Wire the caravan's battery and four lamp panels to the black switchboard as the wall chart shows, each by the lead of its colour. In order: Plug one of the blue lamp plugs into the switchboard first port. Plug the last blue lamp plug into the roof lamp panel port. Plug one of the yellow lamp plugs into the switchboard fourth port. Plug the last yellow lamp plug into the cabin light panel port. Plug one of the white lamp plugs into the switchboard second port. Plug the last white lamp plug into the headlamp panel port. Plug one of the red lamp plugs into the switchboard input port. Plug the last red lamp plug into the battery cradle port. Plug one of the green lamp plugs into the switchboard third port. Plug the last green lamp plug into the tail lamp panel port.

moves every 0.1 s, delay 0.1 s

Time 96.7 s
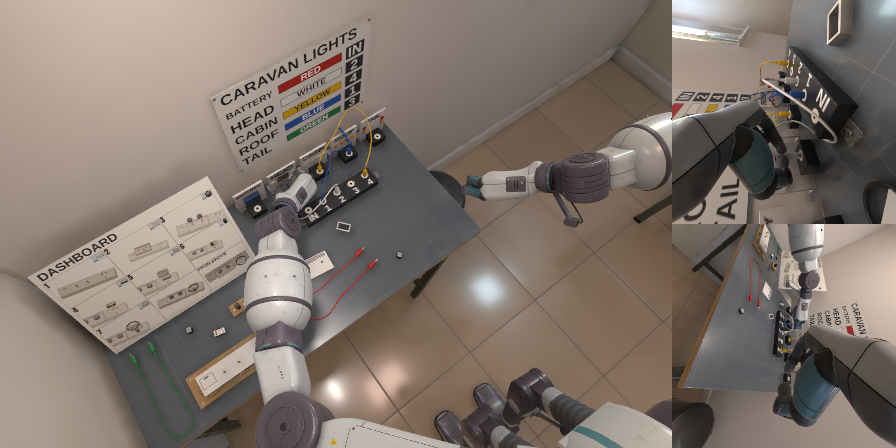C567 R594730378493582557401500488008t524538633i526579635m509555593e733671381 L469764397456563563423510436000t524456634i527432637m509444578e485701240

L498506500
L498508499
L498510499
L498510499
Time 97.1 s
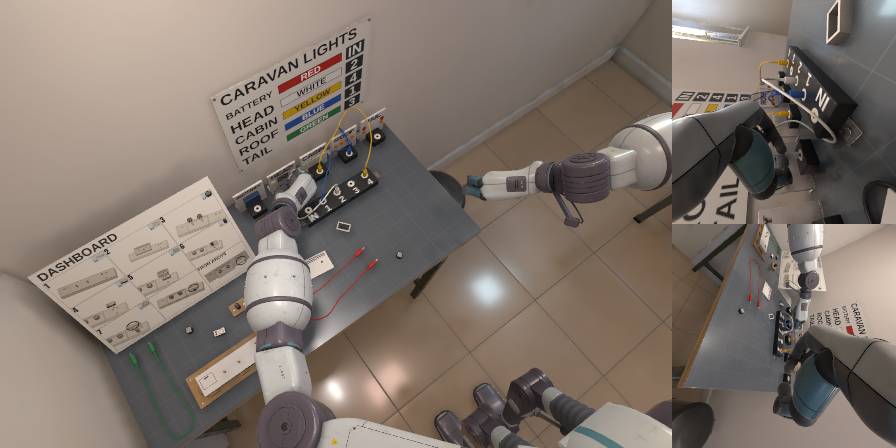C567 R595730378493582557401500488008t524538633i526579635m509555593e733671381 L469765397456563564423510437000t524455634i527432637m509444578e486702240

L498511498
L497511498
L496510499
hold
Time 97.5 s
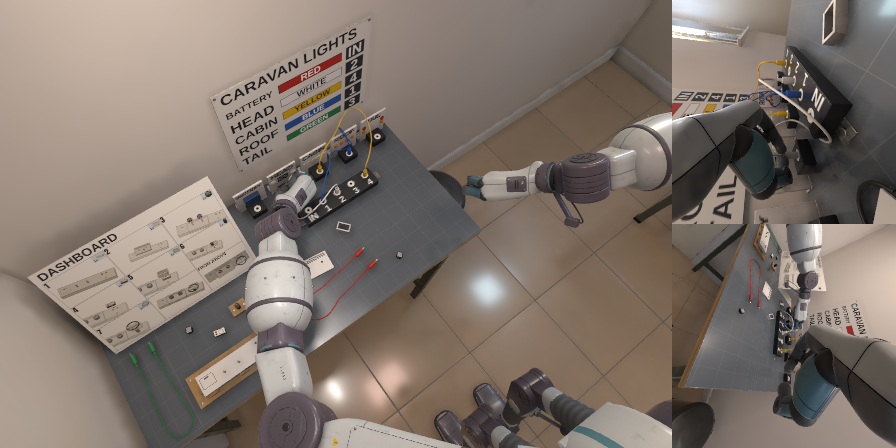C567 R595730378493582557401500488008t524538633i526579635m509555593e733671381 L469766397456563564423510437000t524455634i527432637m509444578e486703240

L496509500
L497509501
L498509500e501500502
Le500500501
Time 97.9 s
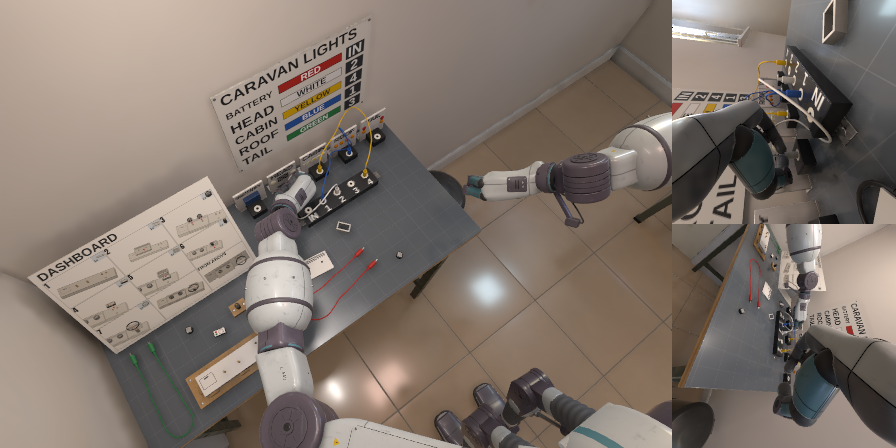C567 R595730378493581558401500488008t524538633i526579635m509555593e733671381 L469766397456563564423511437000t524455634i527432637m509444578e486703241

hold
hold
hold
hold
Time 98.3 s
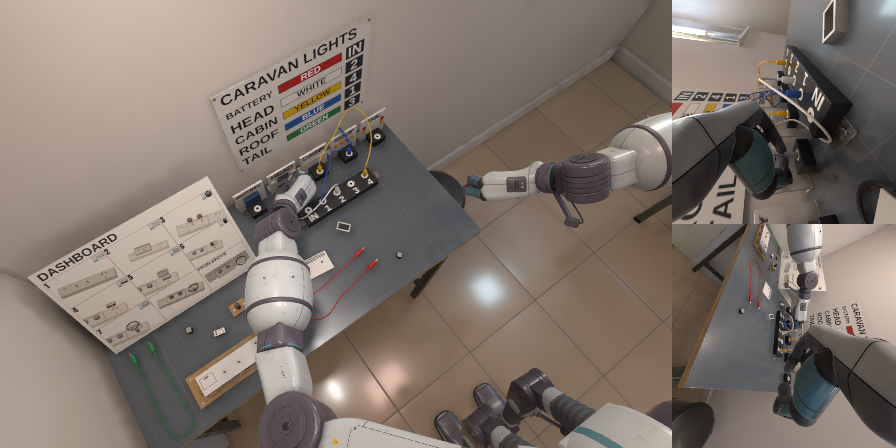C567 R595730378493581558401500488008t524538633i526579635m509555593e733671381 L469766397456563564423511437000t524455634i527432637m509444578e486702241

L498506499
L498503499t502486492i503514490m500500504
L498501500t501498498i501501496m500501507
Lt500506500i499491498m500501513
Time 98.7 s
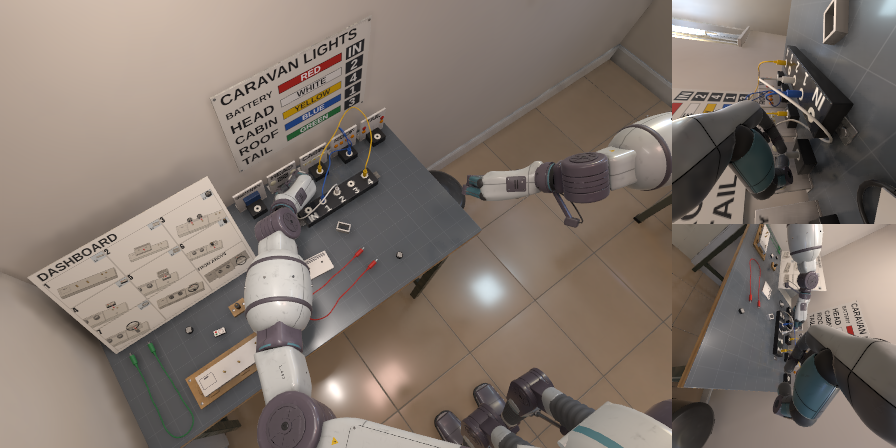C567 R594730378493582557401500488008t524538633i526579635m509555593e733671381 L469766398456563564423510437000t525455634i529431637m509445580e486702241

L499501499t499508501i497490499m500501510
Lt499508500i497490500m500500507
Lt500503500i499496501
hold
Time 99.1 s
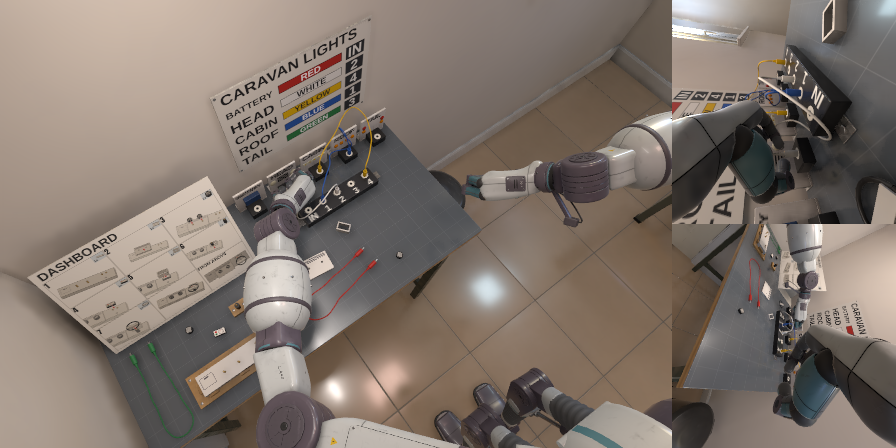C567 R594730378493582557401500488008t524538633i526579635m509555593e733671381 L468766397456563563423510436009t524463633i526421635m509446592e486702240

L500500500i500501500
hold
L501500499
L505497493
L509491487500500499500
L511480484497498495500e486467487
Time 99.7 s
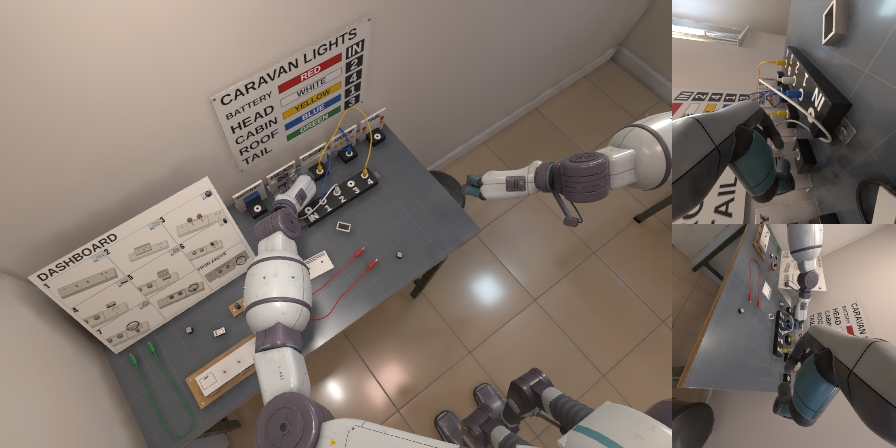C567 R594730379493582557401500488008t524538633i526579635m509555593e733671381 L469765396456563563423510436009t524463634i526421635m509446593e485701239

L512472484493495490500e484453492
L510468486490491485500
L510473487487488482500
L511480484487486481500
